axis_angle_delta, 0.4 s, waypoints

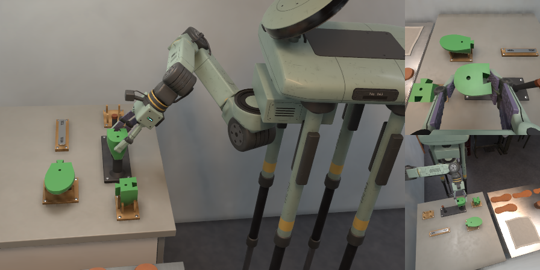R 615 72 137, 64 7 -77, 10 -99 -1, 62. Base. Camera 584 1336 1072, -13 -80 -58, -99 9 9

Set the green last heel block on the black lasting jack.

position: 0.1 0.0 0.1; rotation: 0.02 -0.98 -0.18 0.5; gripper: 10.2
